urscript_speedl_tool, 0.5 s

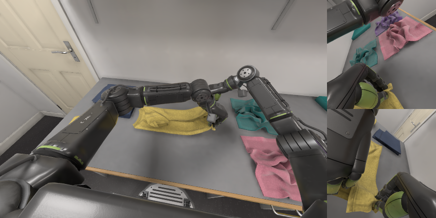R 248 444 429, -1 100 0, -95 -1 32, 0, tips 15 36 124, 22 49 125, 3 48 126, -12 47 122, -28 49 109. L 234 442 290, 1 100 0, -100 1 -3, 1, tips 15 -38 124, 22 -54 126, 5 -53 126, -13 -48 122, -28 -49 109. Base. Head 9 49. Camera 1347, 0 75 66, 100 0 0

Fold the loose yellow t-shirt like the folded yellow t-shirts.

speedl(in_tool([0.015, 0.077, -0.087, 0.02, 0.00, 0.00]), a=5) # right
rq_move(255) # right
set_thumb([0.000, 0.000, 0.000]) # right
set_index([0.000, 0.000, 0.000]) # right
set_middle([0.000, 0.000, 0.000]) # right
set_ring([0.000, 0.000, 0.000]) # right
set_little([0.000, 0.000, 0.000]) # right
speedl(in_tool([-0.011, 0.076, -0.089, 0.03, 0.01, 0.02]), a=5) # left
rq_move(255) # left
set_thumb([0.000, 0.000, 0.000]) # left
set_index([0.000, 0.000, 0.000]) # left
set_middle([0.000, 0.000, 0.000]) # left
set_ring([0.000, 0.000, 0.000]) # left
set_little([0.000, 0.000, 0.000]) # left
set_base([0.000, 0.000, 0.000])
set_head([0.00, 0.00])
